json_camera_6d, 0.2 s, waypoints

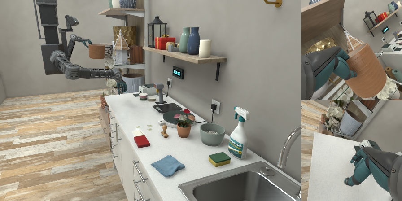R -273 -77 1905, 0 95 32, 31 -31 90, 56, tips 15 11 125, 21 82 125, 4 82 125, -12 83 121. L -744 -657 2540, 52 81 27, -85 48 20, 6, tips 15 -30 125, 21 -52 124, 5 -49 125, -12 -58 122. Base. Camera 1571, 0 -94 -33
{"right": {"position": [-0.273, -0.077, 1.905], "rotation": [-0.949, -0.100, 0.298, 0.314, -0.305, 0.899], "gripper": 0.056, "thumb": [0.015, 0.011, 0.125], "index": [0.021, 0.082, 0.125], "middle": [0.004, 0.082, 0.125], "ring": [-0.012, 0.083, 0.121]}, "left": {"position": [-0.744, -0.657, 2.540], "rotation": [-0.032, 0.335, -0.942, -0.854, 0.481, 0.200], "gripper": 0.006, "thumb": [0.015, -0.030, 0.125], "index": [0.021, -0.052, 0.124], "middle": [0.005, -0.049, 0.125], "ring": [-0.012, -0.058, 0.122]}, "base": [0.000, 0.000, 0.000]}

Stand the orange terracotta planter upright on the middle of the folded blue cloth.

{"right": {"position": [-0.272, -0.078, 1.906], "rotation": [-0.949, -0.100, 0.300, 0.316, -0.306, 0.898], "gripper": 0.056, "thumb": [0.015, 0.011, 0.125], "index": [0.021, 0.083, 0.125], "middle": [0.004, 0.083, 0.125], "ring": [-0.012, 0.083, 0.121]}, "left": {"position": [-0.742, -0.659, 2.531], "rotation": [-0.061, 0.330, -0.942, -0.836, 0.498, 0.228], "gripper": 0.000, "thumb": [0.023, -0.068, 0.108], "index": [0.020, -0.041, 0.120], "middle": [0.005, -0.045, 0.122], "ring": [-0.012, -0.056, 0.121]}, "base": [0.000, 0.000, 0.000]}
